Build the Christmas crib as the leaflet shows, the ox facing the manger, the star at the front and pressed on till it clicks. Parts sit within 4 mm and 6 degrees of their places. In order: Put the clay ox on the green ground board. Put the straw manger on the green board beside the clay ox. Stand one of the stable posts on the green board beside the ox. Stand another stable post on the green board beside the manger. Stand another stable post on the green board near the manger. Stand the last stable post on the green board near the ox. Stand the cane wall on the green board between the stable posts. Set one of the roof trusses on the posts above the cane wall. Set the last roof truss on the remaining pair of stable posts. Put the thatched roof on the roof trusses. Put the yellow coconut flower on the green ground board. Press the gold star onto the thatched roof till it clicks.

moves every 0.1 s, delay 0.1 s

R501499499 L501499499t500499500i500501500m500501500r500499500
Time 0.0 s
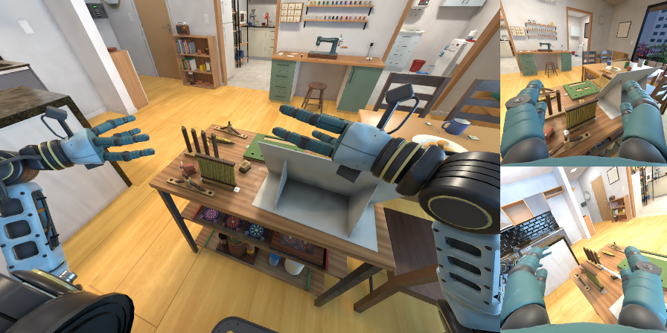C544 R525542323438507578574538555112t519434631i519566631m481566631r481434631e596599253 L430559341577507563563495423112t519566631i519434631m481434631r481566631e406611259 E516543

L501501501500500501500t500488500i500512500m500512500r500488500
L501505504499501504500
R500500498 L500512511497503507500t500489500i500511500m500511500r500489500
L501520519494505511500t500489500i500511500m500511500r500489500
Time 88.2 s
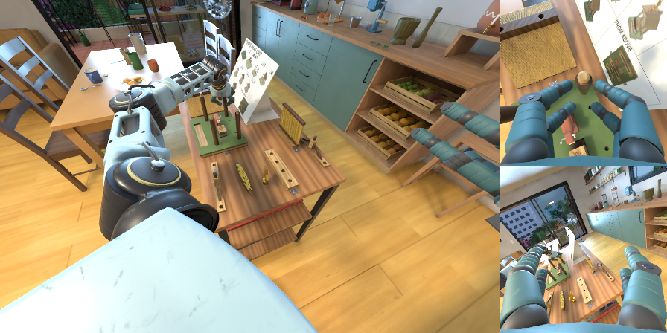C551 R572539294491507599592538505112t519434631i519566631m481566631r481434631e593597198 L469605439499582558600501500029t518523631i519477631m481479630r481520630e434559339 E549550

Lm500498501
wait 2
L500495496
L500491494
L502484490
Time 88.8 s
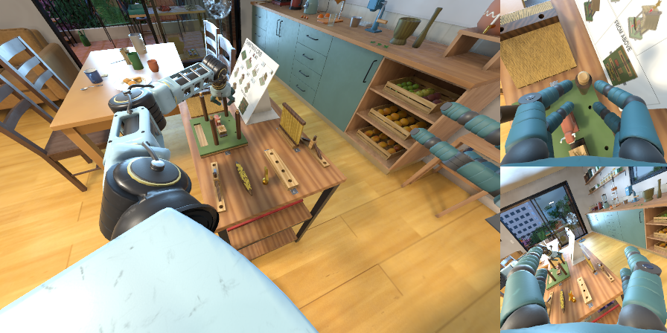C551 R572539294491507599592538505112t519434631i519566631m481566631r481434631e593597197 L469604438499582558600501500029t518522631i519477631m481477631r481522631e433558339 E549550

L506479487t500501500r500501500
L515478482
L526479478
L539484473
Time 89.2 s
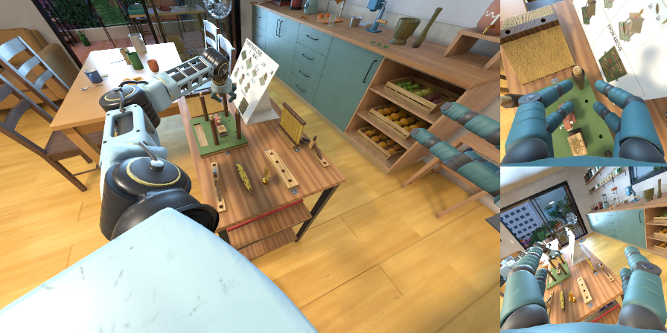C551 R572539294491507599592538505112t519434631i519566631m481566631r481434631e593597198 L473597433499582558600501500030t518523631i519477631m481477631r481523631e431556338 E549550

L548488470e510502506
L554491469501499500500e516502509
L556492469502498501500e522506510
L557492468503495501500
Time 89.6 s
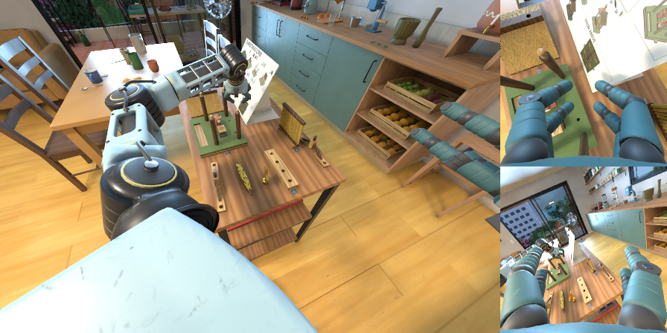C551 R572539294491507599592538505112t519434631i519566631m481566631r481434631e593597198 L491593423498581559600501501030t518523631i519477631m481477631r481523631e435557340 E549550

L557492468505493501500
L558492467507490501500
L558493468508489501500
L558493467509489501500
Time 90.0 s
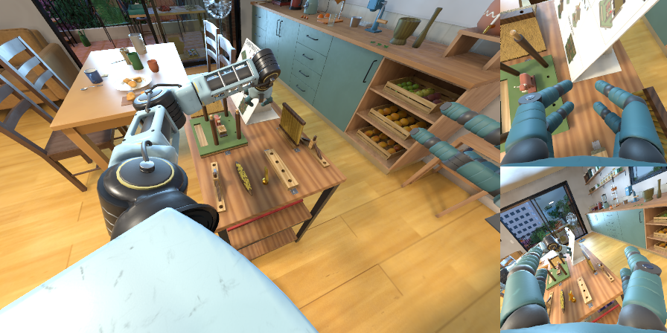C551 R572539294491507599592538505112t519434631i519566631m481566631r481434631e593597198 L509591413492577563599502510030t518523631i519477631m481477631r481523631e444560343 E549550

L557493468509488502500e558507506
L557493467509488502500e562495504
L558492468509488502500e564485500
L555493469509489501500e562480496
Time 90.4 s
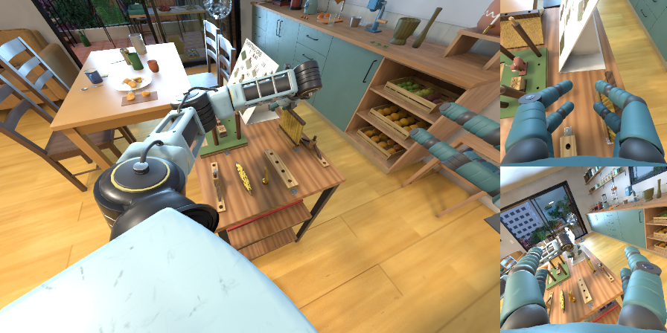C551 R572539294491507599592538505112t519434631i519566631m481566631r481434631e593597198 L529589402481570569597502525030t518523631i519477631m481477631r481523631e464563346 E549550

L550494472508490501500e560479491
L539498477507492501500e549483489
Re499499498 L527501483505495501500e536488489
L514504490503497500500e521494493
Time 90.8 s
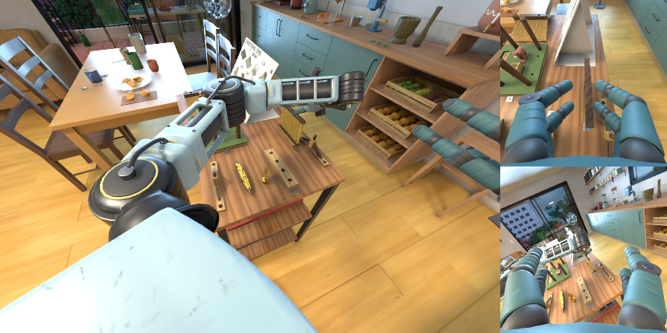C551 R572538294491507599592538505112t519434631i519566631m481566631r481434631e593596199 L546586393471562572593501537030t518523631i519477631m481477631r481523631e484554344 E549550

L506505495e509497496
Le504498499
hold
L499500500
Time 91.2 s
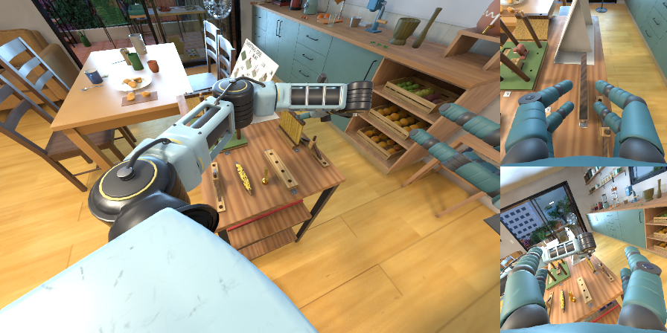C551 R572539294491507599592538505112t519434631i519566631m481566631r481434631e593596198 L549589392470561573592500538030t518523631i519477631m481477631r481523631e489553342 E549550

hold
hold
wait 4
L498500499
hold
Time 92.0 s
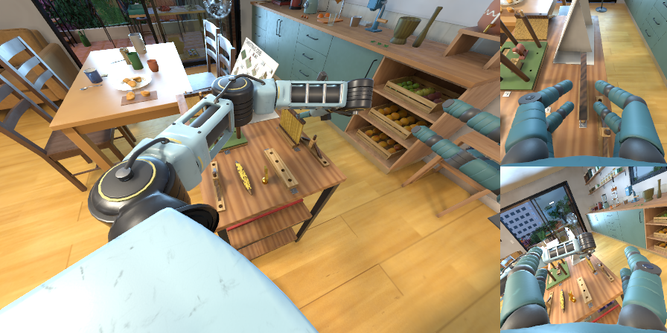C551 R572538294491507599592538505112t519434631i519566631m481566631r481434631e593596198 L549588392470561573592500538030t518523631i519477631m481477631r481523631e489553342 E549550

hold
hold
L500499499
L500501499
L500505499
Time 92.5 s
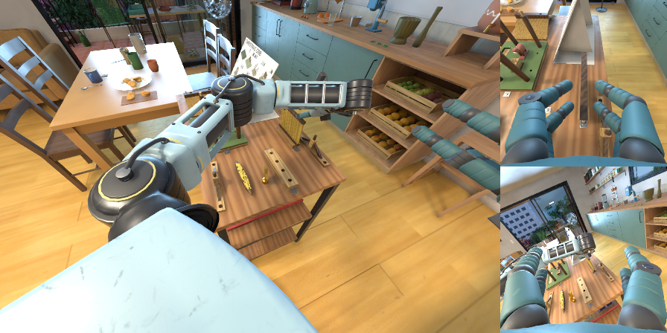C551 R572538294491507599592538505112t519434631i519566631m481566631r481434631e593596198 L548589392470561573592500538030t518523631i519477631m481477631r481523631e489553342 E549550

L499513499e501501499
L499521498e502502499
L499526498
L500528498
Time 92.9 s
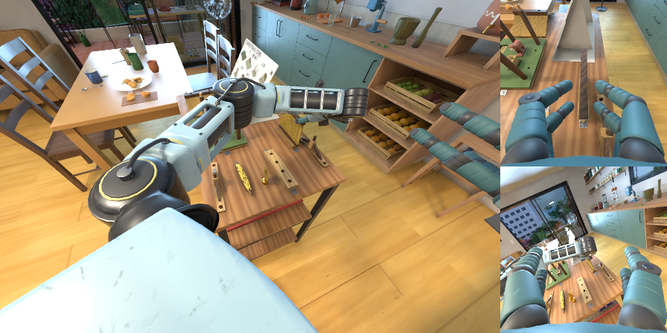C551 R572539294491507599592538505112t519434631i519566631m481566631r481434631e593597198 L548595392470561573592500538030t518523631i519477631m481477631r481523631e489554342 E549550

L500524499t500495500i500504500m500505500r500495500
L499517499
L499509499t500495500i500504500m500505500r500495500
Lt500494500i500504500m500505500r500495500
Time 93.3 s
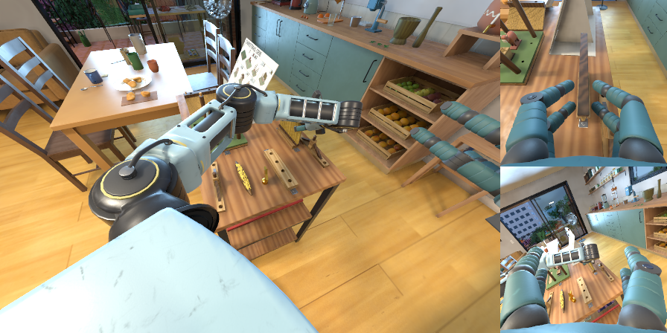C551 R572539294491507599592538505112t519434631i519566631m481566631r481434631e593597198 L549603392470561573592501538022t518519631i519480631m481482631r481519631e490557341 E549550

Lt500495500i500504500m500505500r500495500
Lt500494500i500504500m500505500r500495500
Lt500495500i500504500m500505500r500495500
Li500504500m500504500r500495500
